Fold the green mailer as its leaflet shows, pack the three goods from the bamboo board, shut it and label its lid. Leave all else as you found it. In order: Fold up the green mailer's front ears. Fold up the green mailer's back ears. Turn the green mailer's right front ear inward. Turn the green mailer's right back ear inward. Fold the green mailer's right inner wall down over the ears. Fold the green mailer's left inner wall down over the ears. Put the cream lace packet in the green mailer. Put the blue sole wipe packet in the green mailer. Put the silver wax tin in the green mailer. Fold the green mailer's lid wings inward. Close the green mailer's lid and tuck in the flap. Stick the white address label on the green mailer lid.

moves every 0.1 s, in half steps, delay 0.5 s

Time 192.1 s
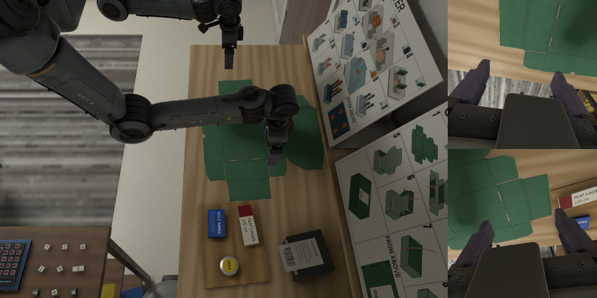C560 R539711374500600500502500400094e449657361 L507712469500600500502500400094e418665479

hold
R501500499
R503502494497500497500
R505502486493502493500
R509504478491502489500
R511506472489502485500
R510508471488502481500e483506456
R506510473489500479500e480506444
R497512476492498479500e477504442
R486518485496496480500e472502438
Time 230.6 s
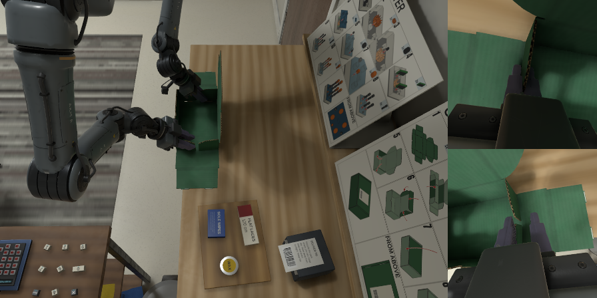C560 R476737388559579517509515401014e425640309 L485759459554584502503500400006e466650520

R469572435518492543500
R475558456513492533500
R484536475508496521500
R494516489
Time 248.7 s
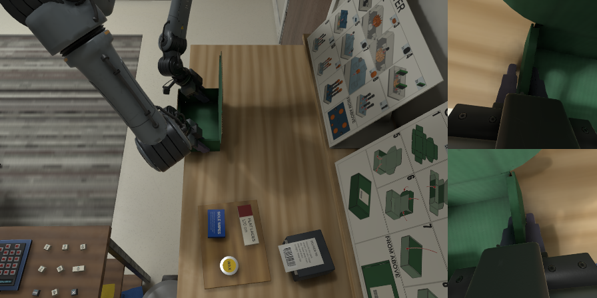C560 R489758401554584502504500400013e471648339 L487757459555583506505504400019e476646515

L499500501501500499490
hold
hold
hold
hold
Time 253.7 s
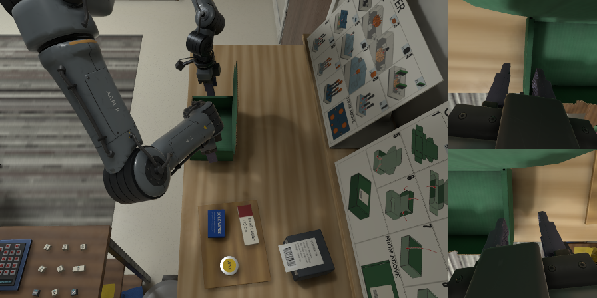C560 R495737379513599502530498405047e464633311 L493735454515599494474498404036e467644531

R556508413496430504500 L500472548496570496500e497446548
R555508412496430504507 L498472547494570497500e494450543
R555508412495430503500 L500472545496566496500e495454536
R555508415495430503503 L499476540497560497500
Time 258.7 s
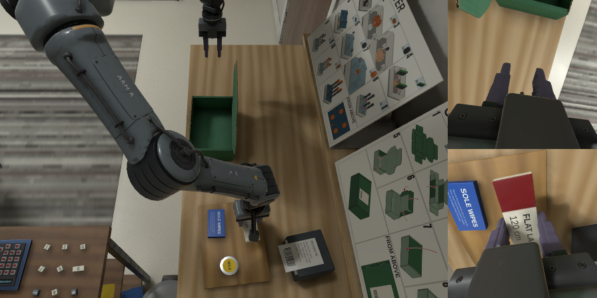C560 R524747329500600500598500518044e478621311 L493719479501597474400500498036e467616557

R499500501
hold
R500500500
hold
R499500501500502500500
R489492515500510500500
R475480534500518500500
R457472560500532500500
R444468581500546500500e480494480
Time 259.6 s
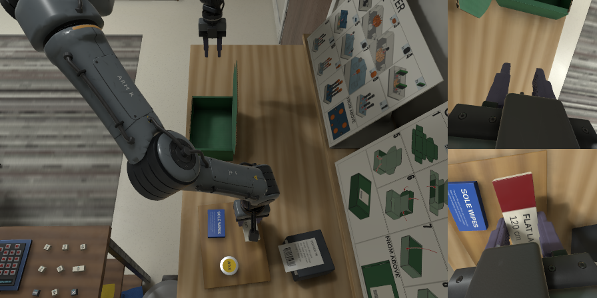C560 R524747330500600500598500518044e478621311 L493719478501597474400500498036e467616557

R433474593500550500500e482504490
R430482596500550500500e485518502
R430490599500552503500e489526512
R432492600501552501500e494534522
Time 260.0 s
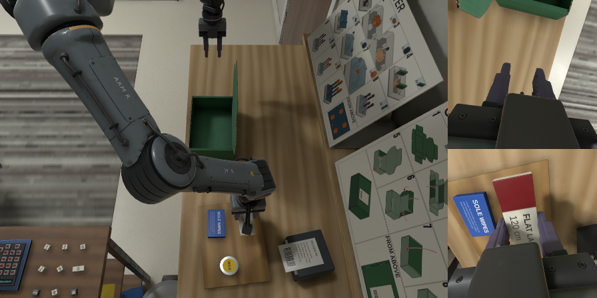C560 R518743337500600500600500503044e474620308 L493719478501597474400500498036e467616557

R443494602500552500500
R458496607500552500500
R477498613500552500500
R492500619500552500500
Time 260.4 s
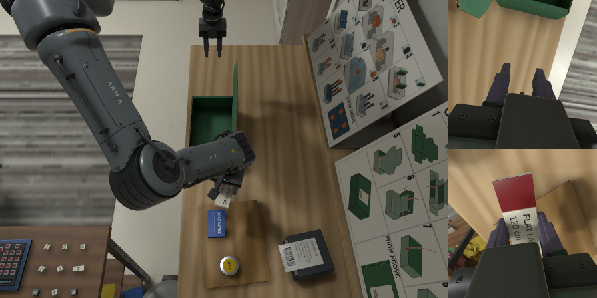C560 R505739355500600500595499469044e471622307 L493719478501597474400500498036e467616557

R501502622500552500500e526554593
R501502622500550500500
R504500622500550500500
R501500622501552501500
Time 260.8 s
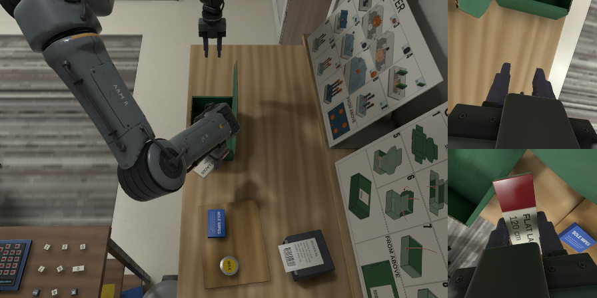C560 R493738379500600500575500434044e471631314 L493719478501597474400500498036e467616557

R501502619500552500500
R500506610500548500500e499524606
R500522584500536500500e499512582
R503542551500522500500
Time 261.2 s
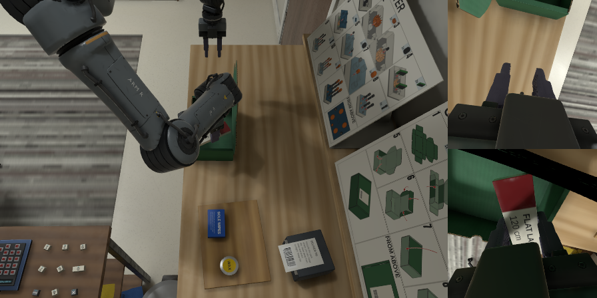C560 R493738410500600500539500408044e476646340 L493719478501597474400500498036e467616557

R501560523500510500500
R502570507
R504568498
R508556497
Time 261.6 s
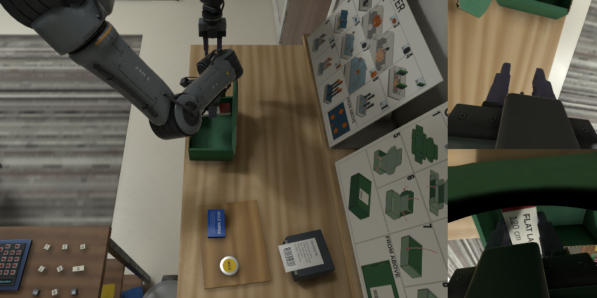C560 R493741433500600500505500400044e475651362 L493719479501597474400500498036e467616557

R508538497
R507520498501500499510
R504508498501500499508
R501502499
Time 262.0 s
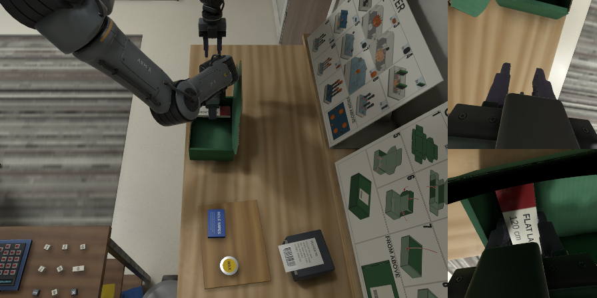C560 R494753436499600499500499400044e474652369 L493719479501597474400500498036e467616557

hold
hold
R500486500
R499470499
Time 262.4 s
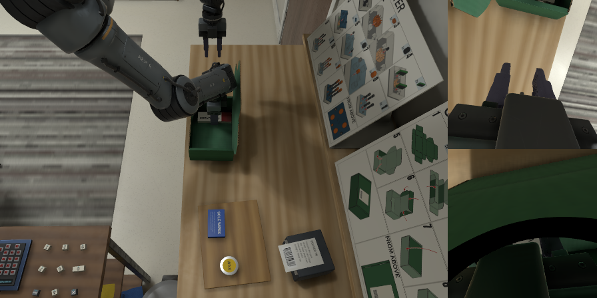C560 R495761436500600500501500400044e473653372 L493719478501597474400500498036e467616557

R497444497e510496471
R494422495e509494465
R496420478500492500500e506494457
R493434454499482501506e504492445
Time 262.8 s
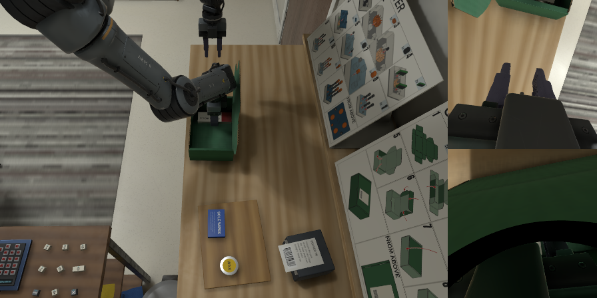C560 R495759436500600500501500400052e474653371 L493719479501597474400500498036e467616557

R495460418499468501500e506486422
R497482390499456501511e507474399
R499494373499450501500
R500496371500448500505
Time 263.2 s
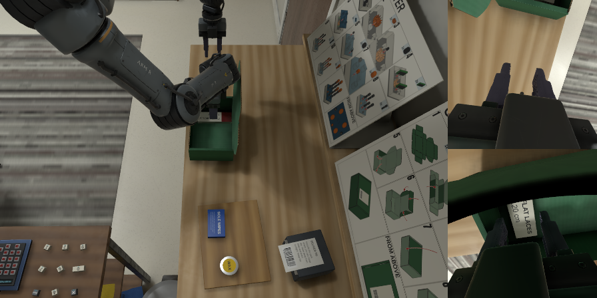C560 R494746435501600500502500400052e475652366 L493719479501597474400500498036e467616557

R500496374500446500500
R500496374500448500505
R501496372500448500500e483438405
R501498372500448500504
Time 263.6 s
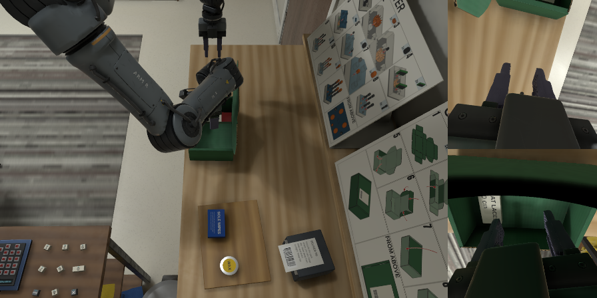C560 R494738412500600500533500406063e476646342 L493719478501597474400500498036e467616557

R506502374500448500500
R509506376500448500505
R512508376500448500500
R516510374500446500507
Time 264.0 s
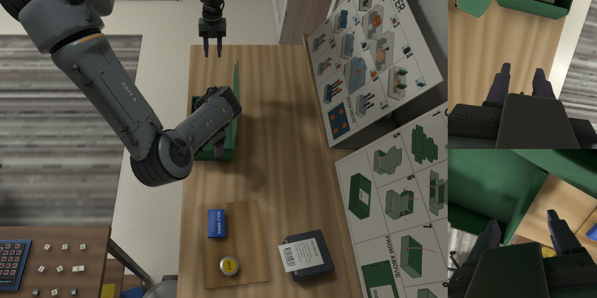C560 R494737383500600500568500427073e473634319 L493719479501597474400500498036e467616557

R514510373500448500500
R513510380500450500500e486460471
R512508403500458500500
R509506433500472500500
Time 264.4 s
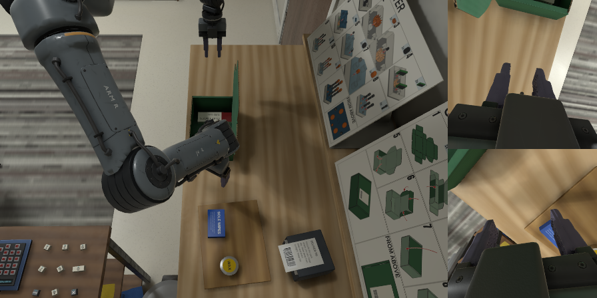C560 R496738355500600500591500459082e466622304 L493719479501597474400500498036e467616557

R501504466500486500500
R501500490
hold
hold
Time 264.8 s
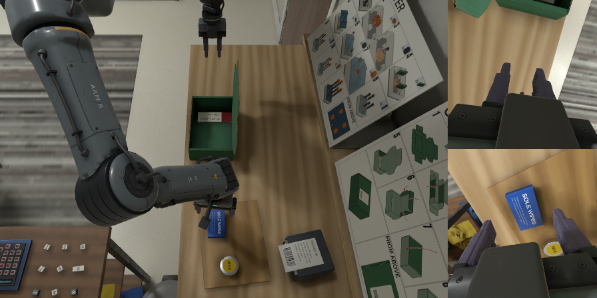C560 R499740332500600500600500492089e463615298 L493720478501597474400500498036e467616557

R499516504
R498534511500498500495
R497550516
R497560516500498500500
R498556511
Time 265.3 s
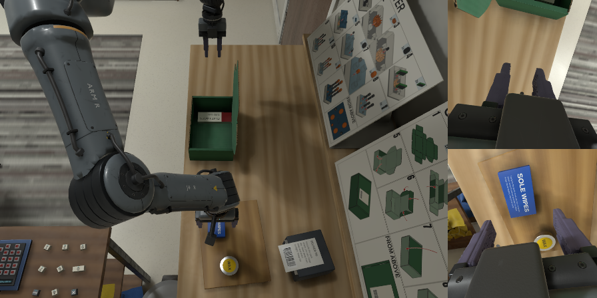C560 R499741325500600500600500502089e462613296 L493719479501597474400500498036e467616557

R499546507
R500534500499500499497
R500522500
R500510500
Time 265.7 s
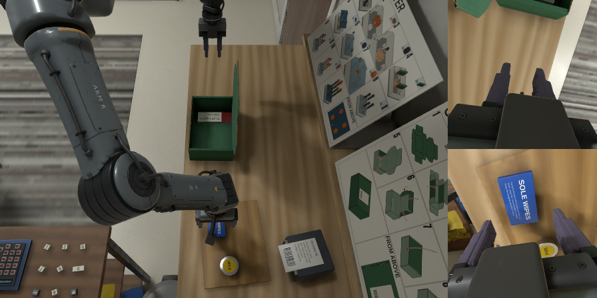C560 R499749327500600500600500503089e464620301 L493719479501597474400500498036e467616557

hold
hold
R500498500500500500495
hold
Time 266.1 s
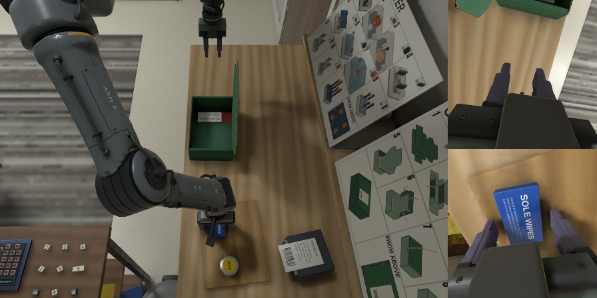C560 R499759329500600500600500504081e466626306 L493719479501597474400500498036e467616557

R500500500500500500495
hold
R500500500500500500495
hold
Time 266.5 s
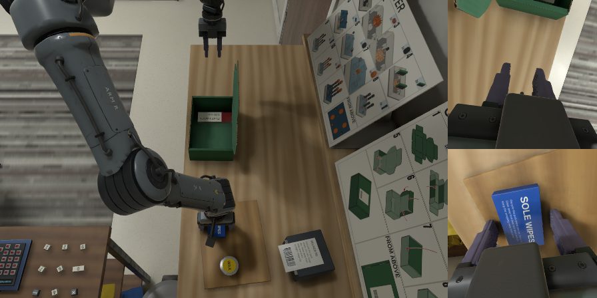C560 R499760329500600500600500504076e466626306 L493719478501597474400500498036e467616557

R500500500500500500495
hold
R500500500500500500495
hold
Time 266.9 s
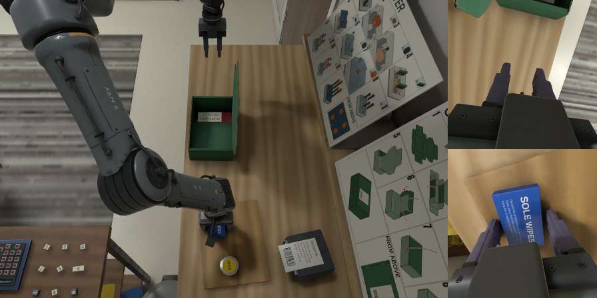C560 R499759329500600500600500504066e466626306 L493719479501597474400500498036e467616557

R500500500500500500495
hold
R500498500
R500490500
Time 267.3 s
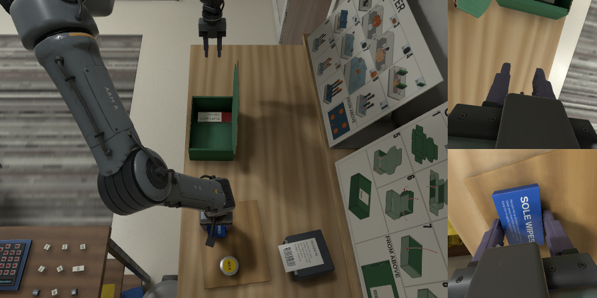C560 R499759329500600500600500504061e466626306 L493719479501597474400500498036e467616557

R501476499500500500495
R501460499
R500450500
R500458500
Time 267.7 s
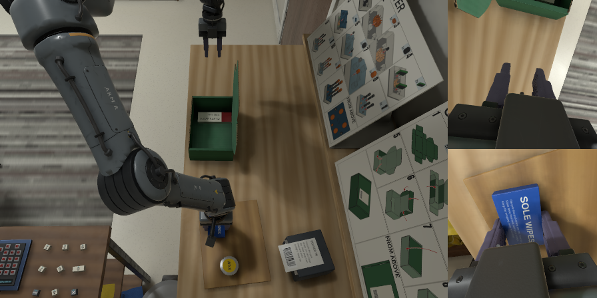C560 R499759329500600500600500504054e466626306 L493719479501597474400500498036e467616557

R500472500
R501486501
hold
hold
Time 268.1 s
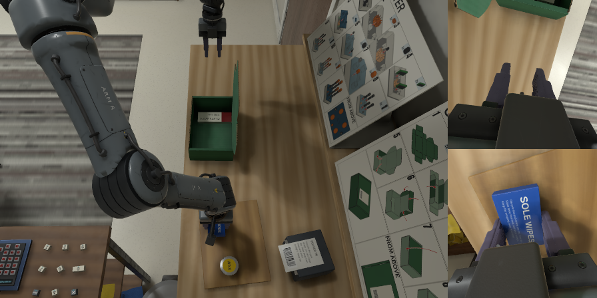C560 R499753329500600500600500504054e464620301 L493719479501597474400500498036e467616557

hold
R497488521500512500500
R494474546500526500500e504494498
R491468576500542500500e509500505
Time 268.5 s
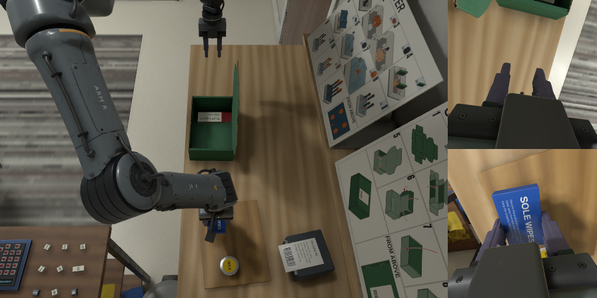C560 R499747329500600500600500504054e463618300 L493719478501597474400500498036e467616557

R489466600500554500500
R484476617499558501500
R483486621499560501500
R486490621500562500500
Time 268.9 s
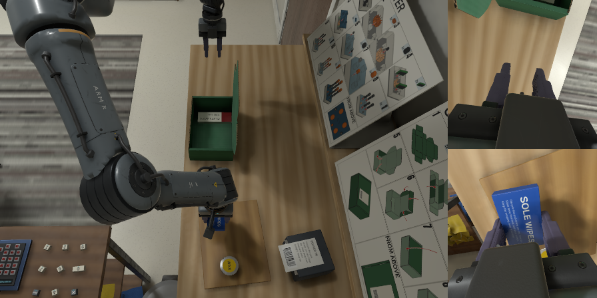C560 R498745332500600500600500497054e463618300 L493719478501597474400500498036e467616557

R488492621500560500500e526552555
R493496622501560501500e529554569
R498498622500562500500e526558579
R500502620500562500500e520560588
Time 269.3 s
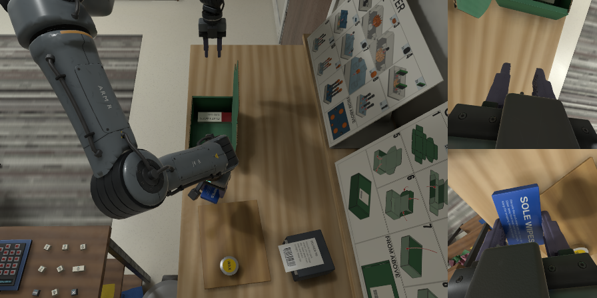C560 R495739358500600499588500452054e466624305 L493719479501597474400500498036e467616557

R501502622500560500500e517558595
R502502620500560500500e510552603
R503506613500556500500e504544600
R501522586500542500500e497532581
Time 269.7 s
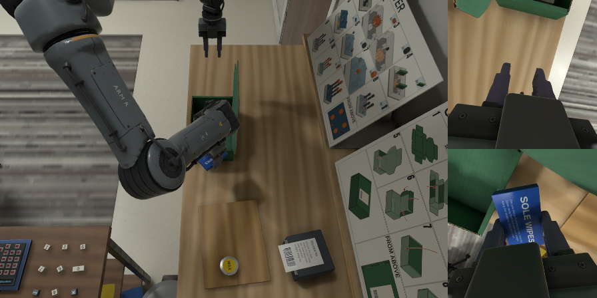C560 R493738385500600500556500417054e472636320 L493719478501597474400500498036e467616557

R500542554500528500500e495522554
R501560523e493512532
R503570505501502499500e495508520
R506568500e497506519
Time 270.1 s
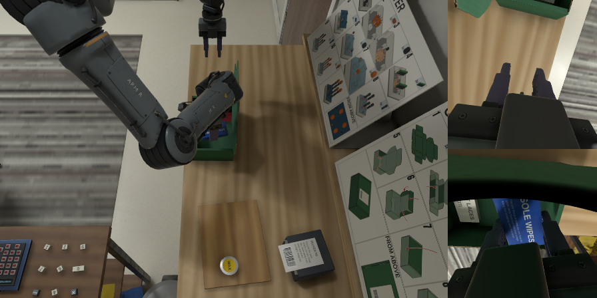C560 R494739412500600500514500401054e474648342 L493719479501597474400500498036e467616557

R505558497e498506520
R504536498
R504520498500500500510
R503508500500502500508
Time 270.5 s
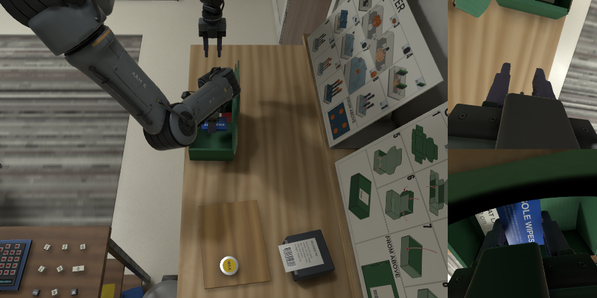C560 R494751420499600500501500400054e473651352 L493719478501597474400500498036e467616557

hold
hold
R500498497
R500484497
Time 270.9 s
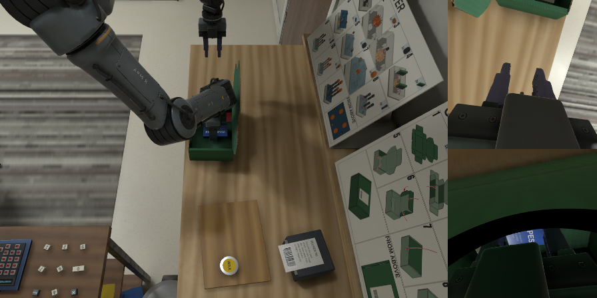C560 R495761419500600500501500400054e473652356 L493719478501597474400500498036e467616557

R500466500
R499440499
R495420493500498500504e504490466
R496422472500490500500e507484456
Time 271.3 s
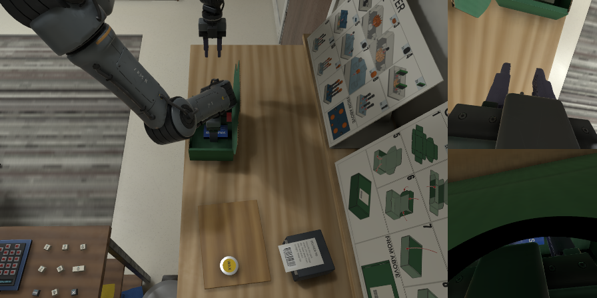C560 R495761419500600500500500400062e473652356 L493719479501597474400500498036e467616557

R497436446500482500500
R498462412499470501500
R499484384499460501506
R500492371500456500500
